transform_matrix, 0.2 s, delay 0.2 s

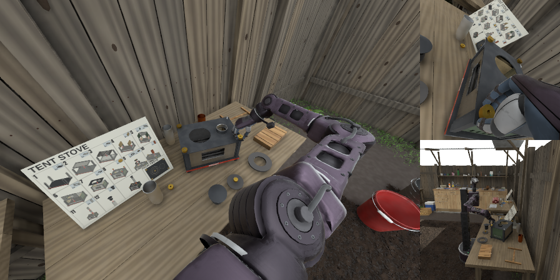R 279 -532 902, 0 0 -100, 83 55 0, 19, tips 12 22 105, 18 54 106, 3 54 106, -10 47 102, -23 49 92. Base. Head -52 46. Camera 99 -67 1373, 43 -55 -72, -79 -62 0
matrix: -0.552 0.834 0.001 0.279 0.834 0.552 0.000 -0.532 -0.001 0.001 -1.000 0.902; gripper: 0.019; thumb: 0.012 0.022 0.105; index: 0.018 0.054 0.106; middle: 0.003 0.054 0.106; ring: -0.010 0.047 0.102; little: -0.023 0.049 0.092
base: 0.000 0.000 0.000
head: -0.907 0.801

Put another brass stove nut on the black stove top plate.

matrix: -0.553 0.833 0.000 0.285 0.833 0.553 0.003 -0.551 0.002 0.002 -1.000 0.898; gripper: 0.026; thumb: 0.012 0.020 0.105; index: 0.018 0.057 0.106; middle: 0.003 0.057 0.106; ring: -0.010 0.051 0.102; little: -0.023 0.053 0.092
